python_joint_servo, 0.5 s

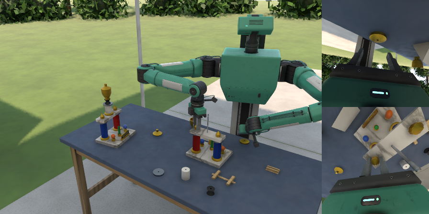R joints 92 54 -92 122 -89 89 -61, 485 -227 174, 0 0 -100, 77 63 0, 24. L joints 87 25 -115 115 128 -61 84, 289 20 61, -72 -19 -67, 25 -97 0, 72. Torso joints 537. Base. Camera 1739 16 869, -86 -30 -42, -32 95 -3
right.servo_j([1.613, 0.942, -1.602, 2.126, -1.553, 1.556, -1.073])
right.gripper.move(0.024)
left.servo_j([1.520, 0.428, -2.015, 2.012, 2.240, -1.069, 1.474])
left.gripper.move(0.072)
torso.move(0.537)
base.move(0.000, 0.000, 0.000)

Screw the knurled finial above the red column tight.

right.servo_j([1.593, 0.939, -1.591, 2.121, -1.559, 1.560, -0.084])
right.gripper.move(0.018)
left.servo_j([1.514, 0.426, -2.020, 2.006, 2.235, -1.066, 1.469])
torso.move(0.542)
